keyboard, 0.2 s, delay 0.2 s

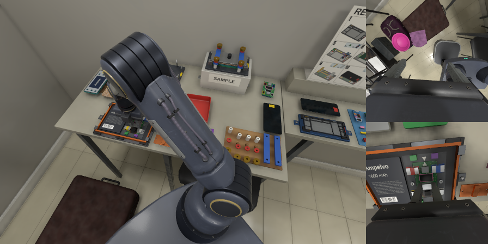R -206 649 430, 0 100 0, 97 0 -25, 23. L -507 310 -65, 0 100 0, 81 0 59, 110. Base. Head -36 56. Camera 674, 0 83 56, 100 0 0

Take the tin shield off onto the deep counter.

R> r8 s1 x23 L> s1
